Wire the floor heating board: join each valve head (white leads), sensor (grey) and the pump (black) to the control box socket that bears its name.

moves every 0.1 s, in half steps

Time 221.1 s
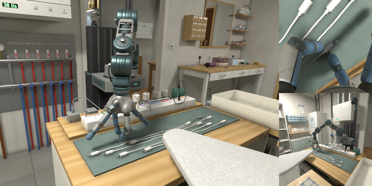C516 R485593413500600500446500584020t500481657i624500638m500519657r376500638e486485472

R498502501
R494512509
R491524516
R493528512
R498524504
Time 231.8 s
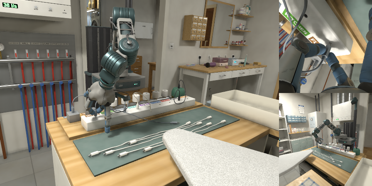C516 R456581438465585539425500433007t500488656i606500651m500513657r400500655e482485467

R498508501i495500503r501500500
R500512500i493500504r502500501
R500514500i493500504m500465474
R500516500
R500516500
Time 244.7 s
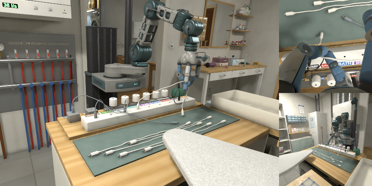C516 R562555476500600500405500531000t500493657i597500656m500508657r403500656e521465530

R483512456500512500500
R458524444502518499500
R436534447500522500500
R428548449500524500500
R430562453500524500500
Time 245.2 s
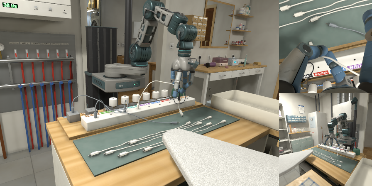C516 R550563464500600500411500546000t500493657i597500656m500508657r403500656e519467521

R437572455500524500500
R444576463497522499500
R455576472497518499500
R467570479500512500500
R480558487500506500500
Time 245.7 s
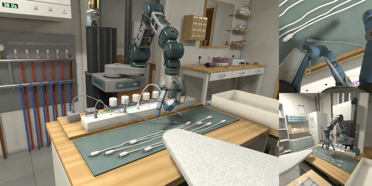C516 R537582455500600501421500561000t500493657i597500656m500508657r403500656e517473507

R490546492
R496526498
hold
hold
hold
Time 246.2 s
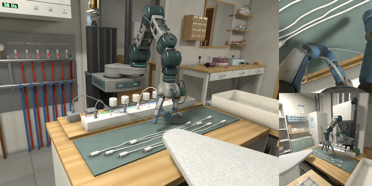C516 R536588454500600500421500562000t500493657i597500656m500508657r403500656e517475504

hold
Rt500502498i503500499m500494496r497500499
Rt500490500i512500494m500508499r488500494
Rt500478501i520500488m500523500r481500489
Rt500477501i515500490m500523500r485500491
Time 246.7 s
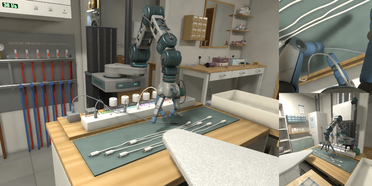C516 R536588454500600500421500562024t500478658i611500648m500520657r389500649e517475504

Rt500480500i514500490m500521501r487500490
Ri510500492
Rt500495500i508500493r494500495
Rr495500495
Ri502500498
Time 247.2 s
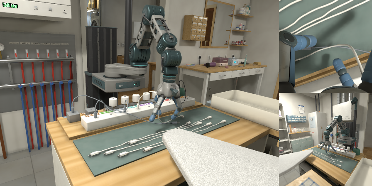C516 R536588454500600500421500562054t500464658i624500638m500536658r377500640e517475504

hold
R500498500
hold
hold
R500498500
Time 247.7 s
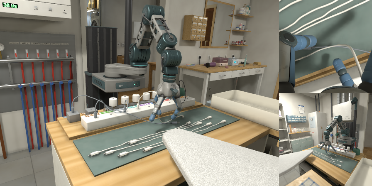C516 R536588454500600500421500562054t500464658i624500638m500536658r376500638e517475504

R500494500
R500490500
R500484500
R500478500
R499468498
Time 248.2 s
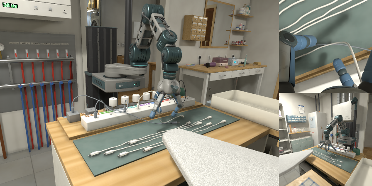C516 R536584454500600500421500562054t500464658i624500638m500536658r376500638e516473506

R500460500
R500450500
R500438500
R500432500
R500430500
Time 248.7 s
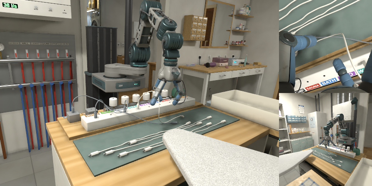C516 R536570454500600500421500562054t500464658i624500638m500536658r376500638e514469512

R500446500
R500472500
hold
hold
hold
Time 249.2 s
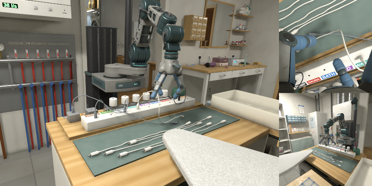C516 R536563454500600500421500562054t500464658i624500638m500536658r376500638e513467515

R534484511t500506500m500493500
R569468521t500513500m500487500
R591458533t500513500m500487500
R592460537500496500500t500504499m500497499
R581470540500478500500t500508497i497500503m500488495r501500501
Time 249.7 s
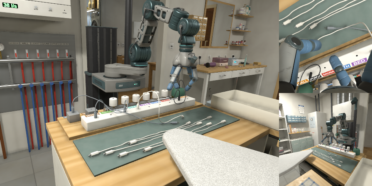C516 R555555461500600500420500559030t500476657i624500638m500525657r376500638e518467519

R563484540500456500500t500504500i500500501m500495500r500500499
R537498533500436500500t500508497i498500502m500488495r501500501
R514506522502422499500t500514493i496500503m500478488r505500504
R502510513502418499500t500502499i500500499m500497499r500500501
R499510510500416500500t500505498i498500502m500493497r504500503e497498507
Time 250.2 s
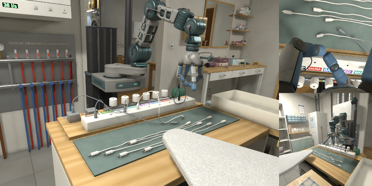C516 R561555467500600500400500499002t500487653i621500640m500508651r378500640e521466522

R498510511500416500500t500494503i503500498m500508505r498500498e500498507
R498510511500416500500t500502500i497500503m500497499r503500503
R496512508500418500500t500493504i502500498m500512506r496500497
R496512508500418500500i502500498m500510505
R497512509500416500500
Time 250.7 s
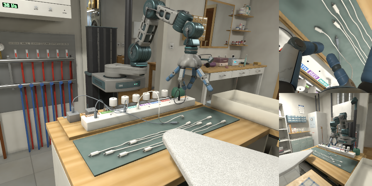C516 R561558470500600499429500430017t500482657i623500639m500517656r377500639e520465523

R496514508500416500500t500498501
R496514505500416500500
R496514505501416502500
R496516508501418502500
R494518506500418500500
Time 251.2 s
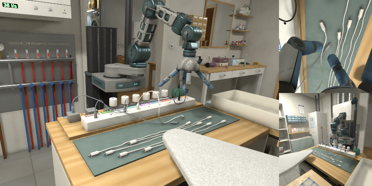C516 R560562472500600500498500400020t500481657i624500638m500519657r376500638e519465522

R494520506502416499500
R496522505500416500500
R496526505500418500500
R496530508500418500500
R496540505500418500500
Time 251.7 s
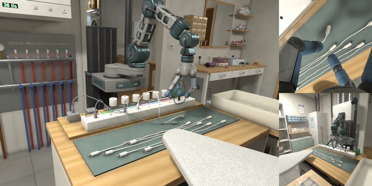C516 R559569473500600500568500427020t500481657i624500638m500519657r376500638e518465519

R496554505500420500500
R498576504500434500500
R497590502500452500500
R498586501500474500500
R498568501
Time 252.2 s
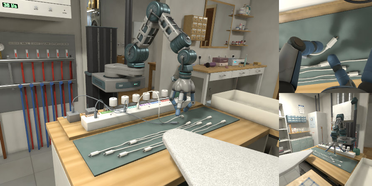C516 R558590474500600500593500464020t500481657i624500638m500519657r376500638e524470510

R498538501
R500514500
hold
hold
R512508504500508500500
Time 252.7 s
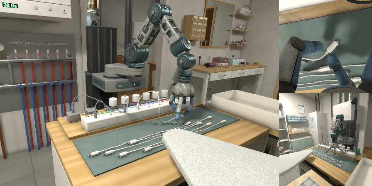C516 R558593474500600500593500463020t500481657i624500638m500519657r376500638e526472507

R523516506500516500500
R521522506500514500500
R507522503
R498514501
hold
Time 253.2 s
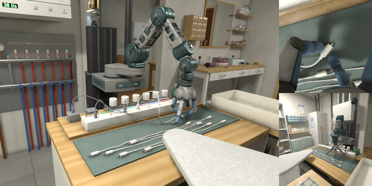C516 R561598475500600500590500456020t500481657i624500638m500519657r376500638e530476506

R500500500
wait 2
Rt500505500m500495500
hold
Rt500505500m500495500
Rt500502499i499500501m500496498r501500501
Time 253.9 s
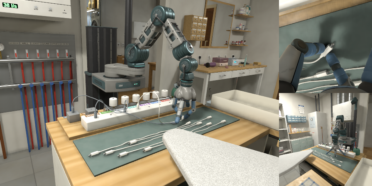C516 R561598475500600500590500456010t500486657i624500638m500514657r376500638e530476506

Rt500501500i501500500m500499500r500500499
Rr500500499
Rr499500499
hold
hold
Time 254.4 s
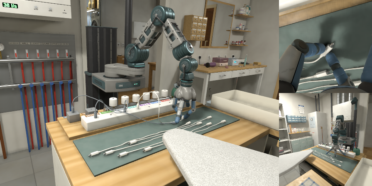C516 R561598475500600500590500456009t500486657i625500638m500514657r375500637e530476506

hold
R500496500t500505500m500495500
R500490500
R500476500t500505500m500495500
R500462500t500505500m500495500
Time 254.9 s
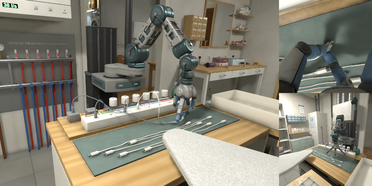C516 R562594475500600500590500456000t500492658i624500638m500510658r375500637e529474507

R498440501t500502499i499500501m500497498r501500501
R496420501503500501500t500504498i497500503m500494497r506500505
R487408506510504501500t500504498i495500504m500494497r507500506
R477408513520508501500i495500504r507500506e457476522
R463424520531510503500i495500504r506500505
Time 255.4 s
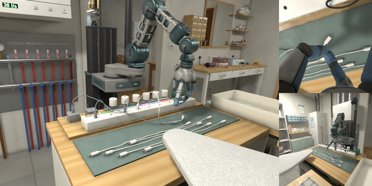C516 R558573478500600509588504453000t500493657i619500642m500508658r382500644e519466514

R452444525541512504500i493500505r506500504
R446464526547514505500i494500505r504500503
R441480527548514507500i495500504r503500502
R442506529546512508500t500503498i497500502
R448532527542512506500
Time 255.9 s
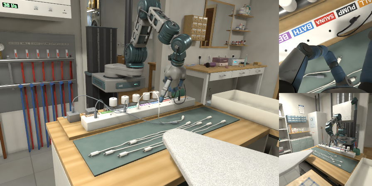C516 R544567486498589546582528449000t500493657i612500648m500508658r388500648e511468504

R466558518531508503500
R482572509516504502500m500495497
R493568504506502501500
R498552501501500502500t500502498
R500536500492496506500m500496498
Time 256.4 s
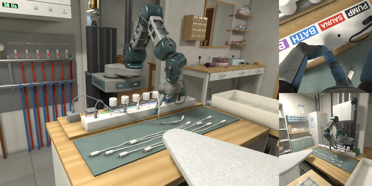C516 R540583488498583555580535451000t500493657i612500648m500508657r388500648e513476491

R504524502484494508500t500502499
R502516506486494507500t500503499m500496498
R498512501
R495510503501500502500m500496498
R494512506506502498500m500495498
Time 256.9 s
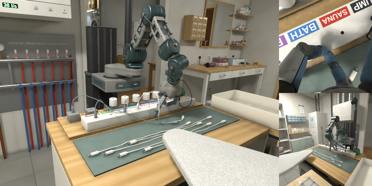C516 R540586488494587550580534450000t500493657i611500648m500509657r388500648e516476494

R494512506507504496500t500504499
R494512506510506493500
R496514505513506494500
R496514505514504493500
R496514505513504494500
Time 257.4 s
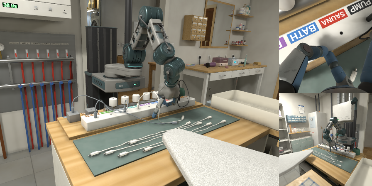C516 R540586488501581558580534451000t500494657i611500648m500510658r388500648e513479488

R497514507510504493500
R497514507507504496500
R500512507
R502502506
R502492503
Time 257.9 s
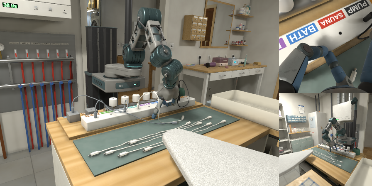C516 R540586488505579561580534450000t500494657i611500648m500510658r388500648e511481484

R502490503
hold
hold
hold
R500462500t500505497i498500502m500490495r503500502
R498422501498500504500i494500504r506500504
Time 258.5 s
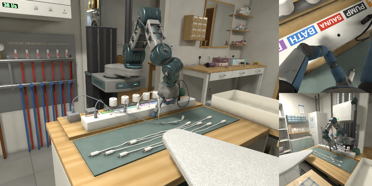C516 R540582488505579561580534450000t500494657i611500648m500509658r389500648e511479486

R491402508492504510500t500506497i494500504m500490495r507500504
R483402518489508519500t500503498m500493497r507500504
R474420529481514529500t500502498i499500501m500495497r502500501
R465442538473520539500i502500499m500495497r497500499
R461460543469522544500i503500498r495500497
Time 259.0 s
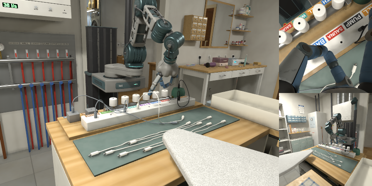C516 R535560493493587549566541437000t500493657i607500652m500508657r394500652e506464509

R459474544466522547500i504500497r496500497
R459484544463524546500i504500497m500496498r497500498
R459490544461524543500t500502499i502500498
R459494544457524540500i501500499r498500499
R457500543456524539500
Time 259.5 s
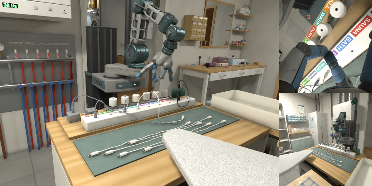C516 R523556504467591524534535413000t500493657i611500648m500508657r389500649e503459533

R458506545455524537500
R458516542454522535500
R463536539456520531500
R469556533460516527500
R480564520475510517500t500502499m500497498
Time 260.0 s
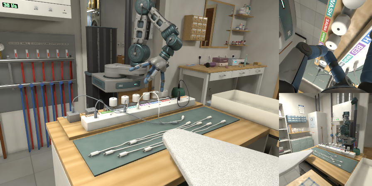C516 R513564513444583498509504400000t500493657i611500648m500508657r389500648e510459543

R491558508490504507500
R497536499
R500512500
hold
hold
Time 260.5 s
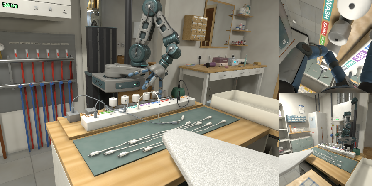C516 R511572515441581496507500400000t500493657i611500648m500508657r389500648e518461541

hold
R502462496502498499500t500500499i502500499m500498498r499500499e470492520
R511424491504494495500t500494500i507500495m500504499r494500495e442486529
R529422476512482489500t500488500i510500492m500511500r489500491e443490511
R551444457522470483500t500488501i511500491m500512501r489500491
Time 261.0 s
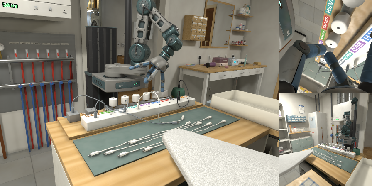C516 R514560512445584495513503401007t500487657i617500644m500512656r384500644e509459545

R565474442526460478500
R570496439525456476500
R572510438524452475500m500501500
R575518436521452474500
R573522437517452472500t500501500
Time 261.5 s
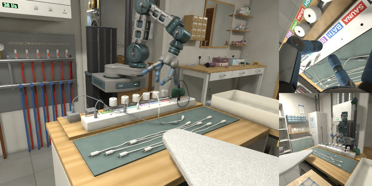C516 R533559497466594498553517417023t500479658i624500638m500521657r377500638e508460534

R572528438516452470500m500499500
R570534439515450471500
R568540440510450472500
R566554444508454473500
R559568449505458475500
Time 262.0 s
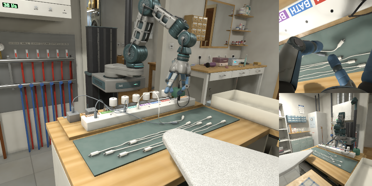C516 R552569481489599499586509449021t500480658i624500638m500520657r376500638e514463520

R544586461503468479500
R528596477502480484500
R512588489
R504572495
R500542500
